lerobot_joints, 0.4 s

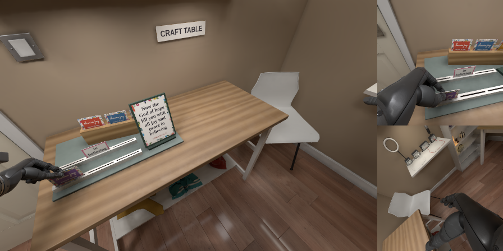R joints 5 123 27 136 -101 75 2, 427 -315 352, 84 25 -47, 4 -91 -42, 96, tips 15 -12 123, 21 106 124, 4 106 125, -13 107 122, -28 104 102. L joints 110 135 -110 128 66 -43 62, 278 514 88, 41 -37 -83, -63 -78 3, 0, tips 15 -39 125, 17 -53 126, 7 -43 74, -10 -40 66, -22 -39 60. Torso joints 242. Base. Camera 117 20 537, 72 18 -67, 22 -98 -2
{"right_j1.pos": 4.7, "right_j2.pos": 123.3, "right_j3.pos": 26.7, "right_j4.pos": 136.3, "right_j5.pos": -100.8, "right_j6.pos": 75.4, "right_j7.pos": 2.3, "right_grip.pos": 100, "right_thumb_x.pos": 14.9, "right_thumb_y.pos": -12.0, "right_thumb_z.pos": 123.1, "right_index_x.pos": 21.1, "right_index_y.pos": 105.6, "right_index_z.pos": 124.2, "right_middle_x.pos": 3.9, "right_middle_y.pos": 106.3, "right_middle_z.pos": 125.3, "right_ring_x.pos": -12.5, "right_ring_y.pos": 106.7, "right_ring_z.pos": 121.6, "right_little_x.pos": -28.2, "right_little_y.pos": 104.4, "right_little_z.pos": 102.2, "left_j1.pos": 110.0, "left_j2.pos": 135.3, "left_j3.pos": -110.3, "left_j4.pos": 128.4, "left_j5.pos": 66.4, "left_j6.pos": -43.3, "left_j7.pos": 62.1, "left_grip.pos": 0, "left_thumb_x.pos": 15.0, "left_thumb_y.pos": -39.1, "left_thumb_z.pos": 124.8, "left_index_x.pos": 16.9, "left_index_y.pos": -52.9, "left_index_z.pos": 125.9, "left_middle_x.pos": 6.6, "left_middle_y.pos": -43.5, "left_middle_z.pos": 73.8, "left_ring_x.pos": -9.8, "left_ring_y.pos": -40.4, "left_ring_z.pos": 65.9, "left_little_x.pos": -21.6, "left_little_y.pos": -38.8, "left_little_z.pos": 59.6, "t1.pos": 241.9, "forward.pos": 0.0, "left.pos": 0.0, "turn_left.pos": 0.0}

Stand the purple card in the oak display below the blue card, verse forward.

{"right_j1.pos": 4.7, "right_j2.pos": 123.3, "right_j3.pos": 26.7, "right_j4.pos": 136.3, "right_j5.pos": -100.8, "right_j6.pos": 75.4, "right_j7.pos": 2.2, "right_grip.pos": 100, "right_thumb_x.pos": 14.9, "right_thumb_y.pos": -12.0, "right_thumb_z.pos": 123.1, "right_index_x.pos": 21.1, "right_index_y.pos": 105.6, "right_index_z.pos": 124.3, "right_middle_x.pos": 3.9, "right_middle_y.pos": 106.3, "right_middle_z.pos": 125.3, "right_ring_x.pos": -12.6, "right_ring_y.pos": 106.7, "right_ring_z.pos": 121.6, "right_little_x.pos": -28.2, "right_little_y.pos": 104.3, "right_little_z.pos": 102.2, "left_j1.pos": 109.2, "left_j2.pos": 135.0, "left_j3.pos": -107.5, "left_j4.pos": 128.9, "left_j5.pos": 68.4, "left_j6.pos": -44.7, "left_j7.pos": 62.0, "left_grip.pos": 1, "left_thumb_x.pos": 16.1, "left_thumb_y.pos": -50.3, "left_thumb_z.pos": 120.5, "left_index_x.pos": 18.6, "left_index_y.pos": -40.4, "left_index_z.pos": 121.3, "left_middle_x.pos": 6.7, "left_middle_y.pos": -43.5, "left_middle_z.pos": 68.4, "left_ring_x.pos": -9.8, "left_ring_y.pos": -40.3, "left_ring_z.pos": 60.4, "left_little_x.pos": -20.0, "left_little_y.pos": -39.9, "left_little_z.pos": 54.2, "t1.pos": 241.8, "forward.pos": 0.0, "left.pos": 0.0, "turn_left.pos": 0.0}
